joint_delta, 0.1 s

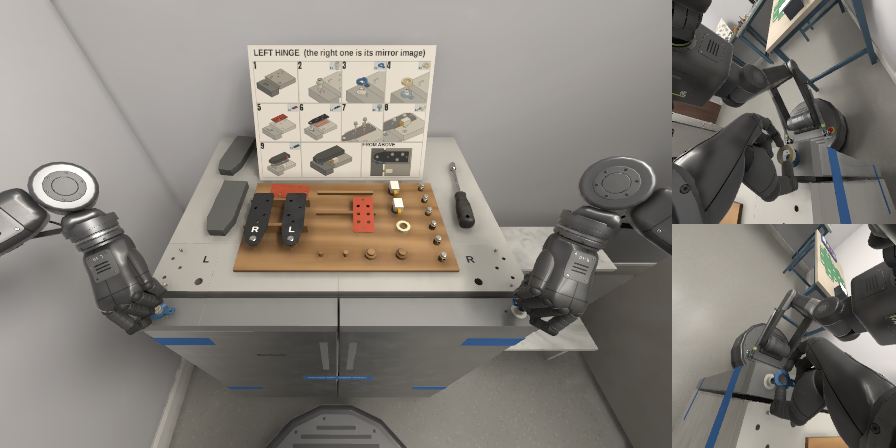R joints 56 70 -47 111 111 -110 -124, 326 -327 21, 13 14 -98, -96 28 -9, 14, tips 18 26 107, 17 66 108, 6 45 63, -10 43 56, -22 42 51. L joints 67 72 -64 107 118 -103 -122, 326 321 10, 6 -16 -99, 91 41 -1, 14, tips 18 -27 106, 18 -66 108, 6 -45 65, -10 -43 57, -22 -41 52. Torso joints 221. Base. Head 0 43. Camera 129 0 464, 65 0 -76, 0 -100 0

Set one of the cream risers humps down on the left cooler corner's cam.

R487498494498485509487486t500506497i501492497m500500500r500500500l501499501 L500500500500500500500486t500498498i501504498m500500500r500500500l500500499 B500500500
